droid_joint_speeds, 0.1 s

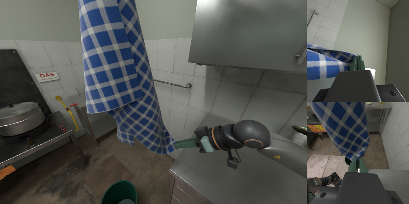R joints 51 64 -37 137 -100 66 -155, 403 -131 1087, 46 58 -67, 69 -71 -15, 9. L joints 151 20 -76 68 66 -66 161, 446 70 1707, 95 -24 18, -6 44 90, 2. Torso joints 380. Head -5 28. Camera 131 -8 1429, 88 -8 -47, -9 -100 0

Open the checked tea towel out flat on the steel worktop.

[0.00, 0.00, 0.00, 0.00, 0.00, 0.00, 0.00, 0.50, 0.00, 0.00, 0.00, 0.00, 0.00, 0.00, 0.00, 1.00, 0.000, 0.00, 0.00]
